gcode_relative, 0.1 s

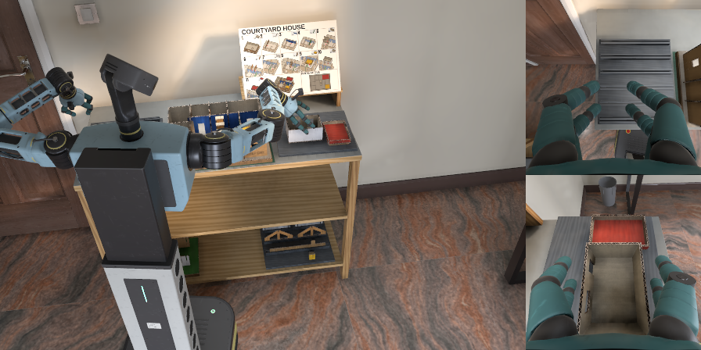R 623 -506 96, 12 -70 -71, -99 -16 0, 112, tips 19 -64 131, 19 64 131, -19 64 131, -19 -64 131. L 450 338 261, 52 9 -85, 18 -98 0, 35, tips 19 26 131, 19 -26 131, -19 -26 131, -19 26 131. Base. Camera -1133 -498 1307, 76 8 -65, 7 -100 -4

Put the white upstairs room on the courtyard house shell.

T2 G91 G1 X0.0 Y0.0 Z0.0 A0.0 B0.0 C0.0 S35.8
